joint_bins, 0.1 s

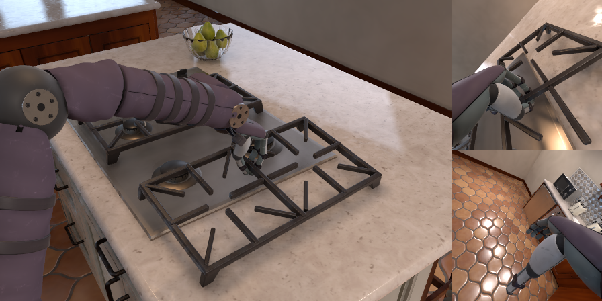R joints -41 17 2 96 -47 59 59, 564 23 227, 0 0 -100, 100 0 0, 114, tips 15 -24 137, 21 109 141, 4 109 141, -13 110 136, -28 111 118. L joints 112 8 55 96 -21 27 -5, 278 778 45, -7 5 -100, -68 -73 1, 0, tips 16 -40 138, 23 -50 141, 2 -43 139, -9 -37 57, -23 -35 52. Torso joints 447. Camera 411 -19 635, -19 81 -55, 98 21 -2

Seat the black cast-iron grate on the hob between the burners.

128 128 128 128 128 128 128 255 128 128 128 128 128 128 128 128 128 128 128 128 128 128 128 127 132 125 122 131 131 121 0 128 128 128 128 128 128 128 128 128 128 128 128 128 128 128 128
